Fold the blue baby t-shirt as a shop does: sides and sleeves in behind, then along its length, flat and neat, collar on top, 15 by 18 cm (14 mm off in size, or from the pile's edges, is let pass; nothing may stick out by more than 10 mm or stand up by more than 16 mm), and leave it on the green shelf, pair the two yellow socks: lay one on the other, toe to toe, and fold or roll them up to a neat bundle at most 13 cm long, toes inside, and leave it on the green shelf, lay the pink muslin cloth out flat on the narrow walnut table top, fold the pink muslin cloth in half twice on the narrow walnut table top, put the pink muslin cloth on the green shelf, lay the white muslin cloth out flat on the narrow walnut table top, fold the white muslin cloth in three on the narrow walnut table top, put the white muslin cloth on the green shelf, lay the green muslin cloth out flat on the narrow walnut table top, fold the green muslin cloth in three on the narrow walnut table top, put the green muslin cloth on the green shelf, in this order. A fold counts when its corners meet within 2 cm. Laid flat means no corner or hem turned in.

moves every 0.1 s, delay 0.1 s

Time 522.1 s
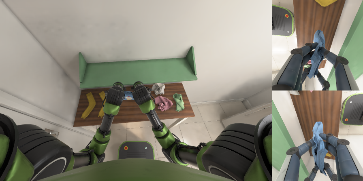C559 R502659341491596526503526403002t500492643i512511645m488511645e551654250 L476657339505596527489474596000t500511646i512494648m488496646e443654243

R500489499e501484499 L500488499e499484498
hold
L500497499
hold
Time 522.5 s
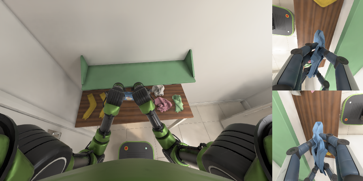C558 R498657342491596525504526403002t500492643i512511645m488511645e549651251 L472655339504596527488474596000t500511646i512494648m488496646e441652241

hold
R498497499 L498497499
R496495499 L496495500
R492492500499500500500 L492492501499499499500
R488489502 L488490502
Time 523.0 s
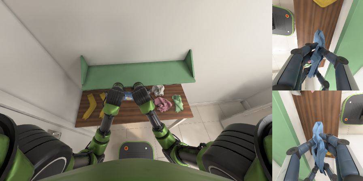C559 R501662343491596526503526403002t500492643i512511645m488511645e551657252 L475659341504596527488474596000t500511646i512494648m488496646e444657243

R483486503 L483487503
R479484504 L479484504499499500500
R474481504499500500500 L474482504499498500500
R471481504 L471480504499498500500
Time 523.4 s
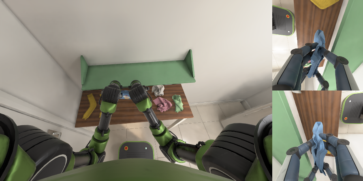C558 R492653343491596525504525403002t500492643i512511645m488511645e543650257 L466650341505597525486475596000t500511646i512494648m488496646e443652245

R468480504 L468480504499497500500
R466482503499500500500 L466482503
R464483503498500500500 L464483502498497499500
R462484502 L462484502498497499500
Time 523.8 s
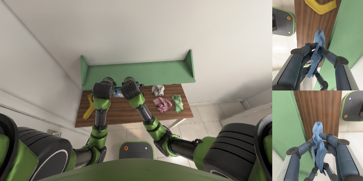C559 R486652346491597524503524403002t500492643i512511645m488511645e537653265 L460650344505597524484477596000t500511646i512494648m488496646e446657250

R461484502498500500500 L461485501498496499500
R462486501 L462486502498496500500
R465487502498500500500 L465487503498496500500
R470489504498499500500 L470489505498497500500
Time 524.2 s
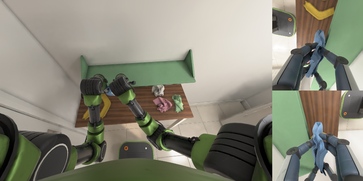C559 R472649344491597522503522402002t500492643i512511645m488511645e527650268 L446647342505597522480479596000t500511646i512494648m488496646e445658253

R476491510497500500500 L476491511497497500500
R482492516 L482492517
R487494520498500500500 L487494521497498500500
R492495521498500500500 L491496522
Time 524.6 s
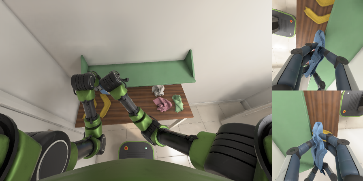C559 R465646347492598519503519402002t500492643i512511645m488511645e521646274 L439644346505598520477482596000t500511646i512494648m488496646e444657261

R495497517 L495497518
R498497512 L497497512499499500500
R500498506 L499498506
L500498502
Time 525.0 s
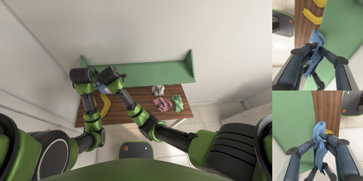C559 R462646353492598517503517402002t500492643i512511645m488511645e519644277 L436643351505598518476484596000t500511646i512494648m488496646e443655266

R501499500
hold
hold
hold
